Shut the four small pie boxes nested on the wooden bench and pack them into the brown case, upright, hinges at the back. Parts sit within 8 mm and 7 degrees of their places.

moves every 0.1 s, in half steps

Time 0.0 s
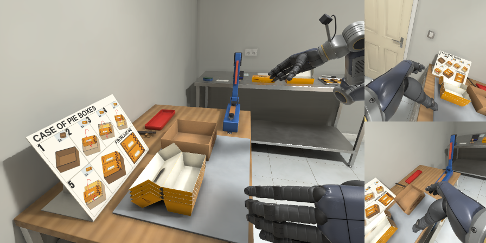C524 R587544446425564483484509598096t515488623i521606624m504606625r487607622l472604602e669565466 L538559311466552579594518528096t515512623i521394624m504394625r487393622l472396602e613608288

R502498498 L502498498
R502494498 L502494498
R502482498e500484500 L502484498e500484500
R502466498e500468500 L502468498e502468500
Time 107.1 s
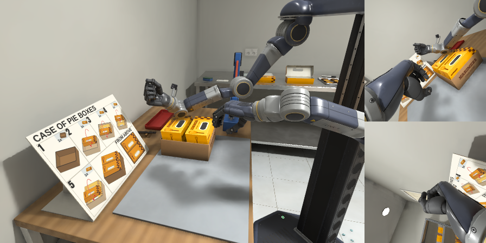C524 R466551457504429429400497497000t534565602i520542564m506540564r490537559l478537555e564565492 L533580414461587532567550445022t515472624i521434625m504434625r488434621l473432610e640578382

R500520500502502498500
R502512498
hold
R508500498
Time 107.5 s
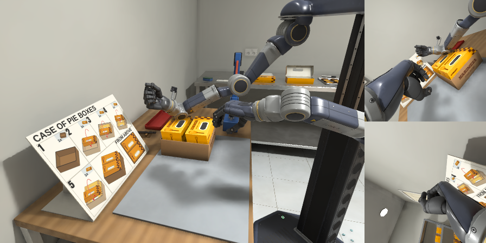C524 R466555457503430429400498498000t534565602i520542564m506540564r490537559l478537555e561563492 L533579414461587532567550445022t515472624i521434625m504434625r488434621l473432610e640578382

R512500498 L502500500
R514500498
hold
hold
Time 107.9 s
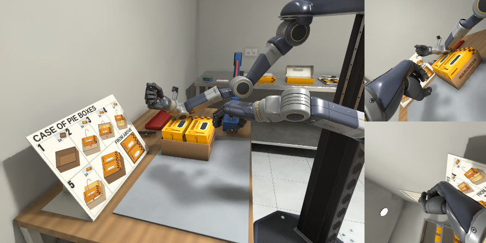C524 R467555456503430429400498498000t535565602i520542564m506540564r490537559l478537555e564565492 L533580414461587532567550445022t515472624i521434625m504434625r488434621l473432610e640578382

hold
R504502500
R504500500
R504490500
R504480502
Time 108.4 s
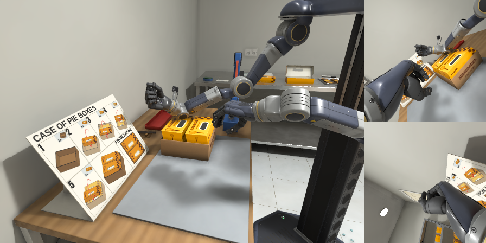C524 R467554456503430429400499498000t534565602i520542564m506540564r490537559l478537555e565566492 L533580414461587532567550445022t515472624i521434625m504434625r488434621l473432610e640578382

R508468510
R516464520
R522462530
R524462532e528520520
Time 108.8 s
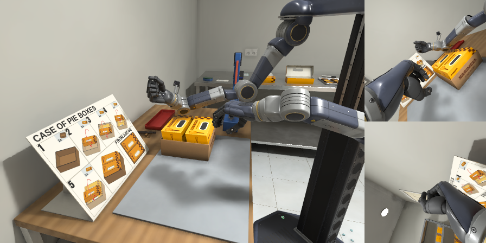C524 R470547460503430429400498498000t535565602i520542564m506540564r490537559l478537555e571570493 L533580414461587532567550445022t515472624i521434625m504434625r488434621l473432610e640578382

R518476520
hold
R502498500
hold
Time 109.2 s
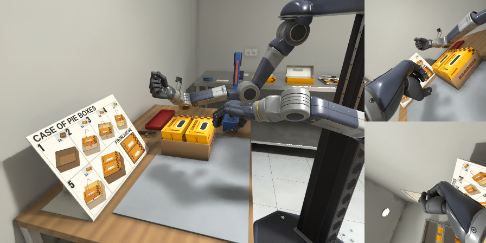C524 R471545463503430429400499498000t535565602i520542564m506540564r490537559l478537555e573572495 L533580414461587532567550445022t515472624i521434625m504434625r488434621l473432610e640578382

hold
hold
hold
hold
R536482514502500498500 L520482476502502504500t500509500i500491500m500491500r500491500l500491500
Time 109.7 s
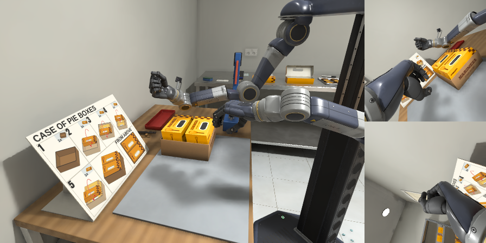C524 R472544463503430429400499498000t534565602i520542564m506540564r490537559l478537555e573572495 L534579414461586532566550445023t515472624i521434625m504434625r488434621l473431610e640578382

R572466528506500494500 L538464452506502508500t500517500i500483500m500485500r500488501l500485500
R594464534506504494500 L550454440508500510500t500524500i500476500m500482500r500481501l500480499
R598470536506508494500 L548454444508500510500t500526500i500475500m500479501r500475500l500480496
R596480538506514494500 L530470464t501520500i500481500m500476500r500477500l500483495
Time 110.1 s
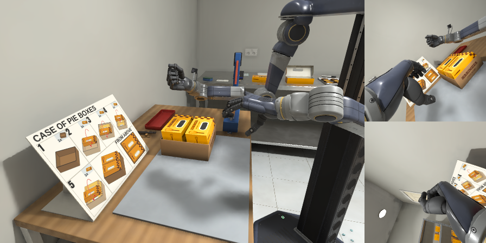C524 R491538471495434425400504503000t534565602i520542564m506540564r490537559l478537555e594581498 L543570402455582537562558448078t515500625i521405626m504410626r488408622l472407608e645580382

R594490538504518494500 L510490486t500515499i500489500m500481500r500483499l500488495
R594494538504518496500 Li500495499m500490499r500491499l500493496
R596494540506518496500 Li500497499
R598494540506518496500
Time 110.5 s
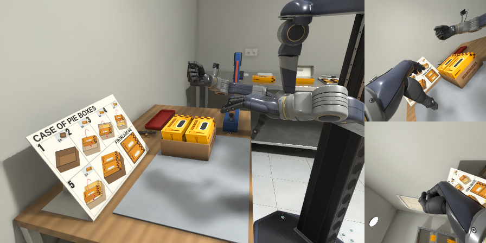C524 R511537479481438424402509518000t534565602i520542564m506540564r490537559l478537555e618584495 L543570401456582537563558447096t515510624i521397625m504396625r488395621l473400605e645580382

R594494538504516496500
R562494522502510498500
R524496508
hold
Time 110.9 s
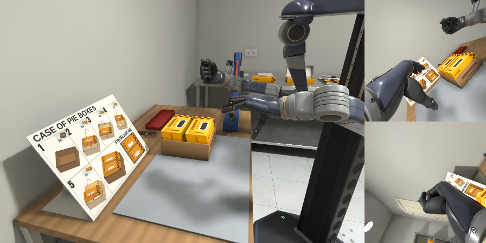C524 R522536483474439425404511524000t534565602i520542564m506540564r490537559l478537555e633581491 L543570401456582537563558447096t515511623i521396625m504396625r488395621l473400605e645580382

hold
R500500500
R504498500500500500500
hold
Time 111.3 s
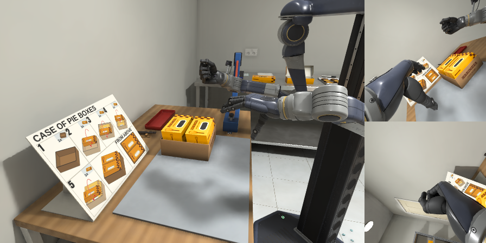C524 R521536483475439425404511524000t534565602i520542564m506540564r490537559l478537555e632581491 L543570402456582537563558447096t515511623i521396625m504396625r488395621l473400605e645580382

hold
hold
hold
Rt500499501i500498502 L502498502
Rt499488511i500492520m500499510r500499503
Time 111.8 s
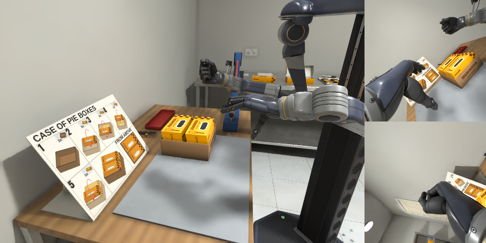C524 R521537483474439425404511524000t535565602i520541564m506540564r490537559l478537555e632581491 L543570402456582537563558447096t515511623i521396625m504396625r488395621l473400605e645580382

Rt496467522i501509550m499508538r500498525l501496512
Rt487443522i502546559m499536556r498523556l500504538
Rt482440510i504568540m497558548r497559558l496536552
Rt487456500i500552511m498557523r498570535l489567534
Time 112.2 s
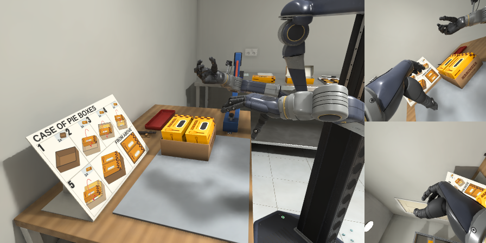C524 R521536483475439425404511524048t524511627i522579627m503571621r488557615l477541594e632581491 L543570402456582537563558447096t515511623i521396625m504396625r488395621l473400605e645580382

Rt491476495i498524498m501534504l495557512
Rt496491497i498509497m501515499l502534493
Ri500505499r500506498l501512494
Ri500503499
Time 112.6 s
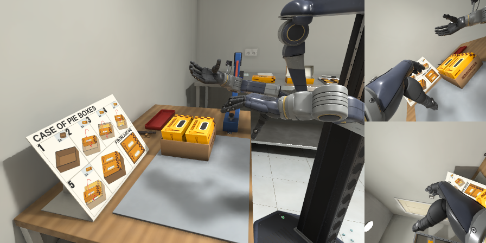C524 R521536483475439425404511524096t515488623i521605624m504606625r488605622l472602604e632581491 L543570402456582537563558447096t515511623i521396625m504396625r488395621l473400605e645580382

Rm500501500
hold
hold
hold
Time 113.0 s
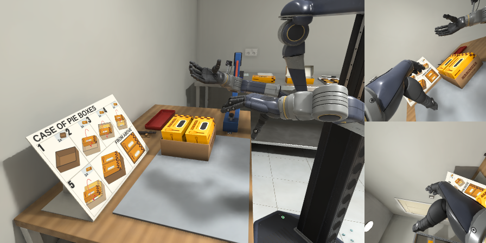C524 R521536483475439425404511524096t515488623i521606624m504606625r488607621l472605602e632581491 L543570402456582537563558447096t515511623i521396625m504396625r488395621l473400605e645580382

hold
hold
hold
hold
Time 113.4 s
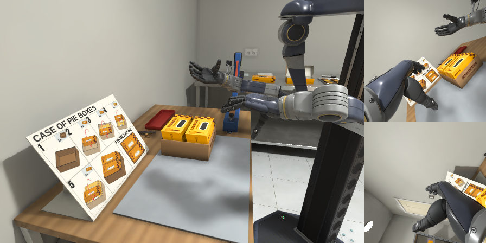C524 R521536483475439425404511524096t515488623i521606624m504606625r488607621l472605602e632581491 L543570402456582537563558447096t515511623i521396625m504396625r488395621l473400605e645580382

hold
hold
hold
hold
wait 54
done
